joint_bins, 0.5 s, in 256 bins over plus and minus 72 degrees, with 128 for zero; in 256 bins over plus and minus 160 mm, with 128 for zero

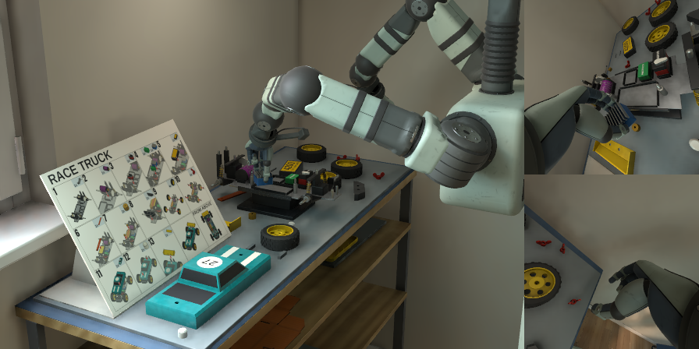R joints 145 -12 -9 112 29 -39 82, 437 -346 149, -2 -1 -100, -20 -98 1, 31, tips 13 9 104, 12 69 105, 5 36 62, -9 34 55. L joints 117 23 57 90 34 -8 -60, 575 44 124, 0 0 -100, -72 70 0, 29, tips 14 -18 104, 20 -59 105, 6 -59 105, -9 -35 48. Torso joints 674. Base. Camera -308 1563 772, 47 -81 -35, -87 -50 -1

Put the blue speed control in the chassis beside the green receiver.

128 128 128 128 128 128 128 97 128 128 128 128 128 128 128 128 128 128 128 128 127 111 135 124 150 147 169 44 128 128 128 128 128 128 128 128 128 128 128 128 128 128 128 128
